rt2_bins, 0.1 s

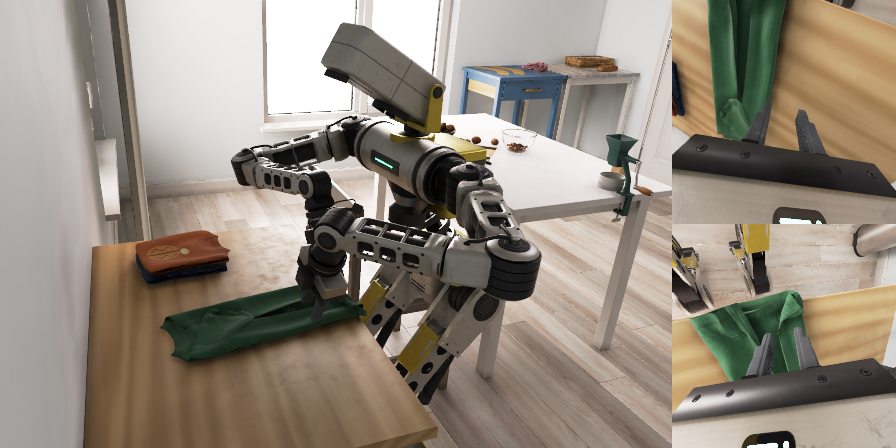R 254 46 81, -7 41 -91, 1 91 41, 29. L 383 191 114, 2 -37 -93, -1 93 -37, 35. Base. Camera 803 1041 710, -44 -80 -41, -88 47 3

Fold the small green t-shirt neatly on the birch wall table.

0 128 128 128 128 128 128 188 127 129 128 128 128 128 174 128 128 128
